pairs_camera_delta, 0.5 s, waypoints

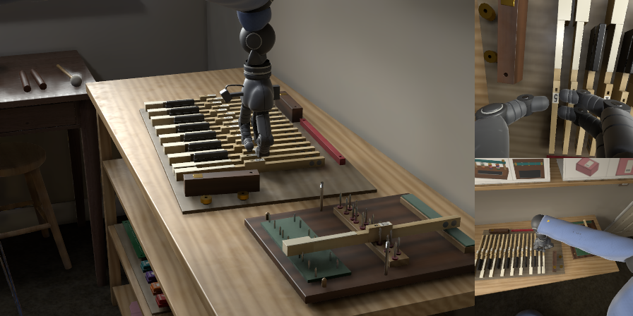R 47 -14 1797, 1 93 37, -24 -35 90, 14, tips 0 -20 159, 15 17 160, -15 17 160. Base. Camera 714, -1 -93 -37

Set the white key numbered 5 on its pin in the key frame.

position x=-2 y=+4 z=+6 rotation rx=+0.2 ry=-0.1 rz=+0.0 grip=-1 thumb thumb_x=+0 thumb_y=+0 thumb_z=+0 index index_x=+0 index_y=+0 index_z=+0 middle middle_x=+0 middle_y=-1 middle_z=+0 | base forward=+0 left=+0 turn_left=+0.0
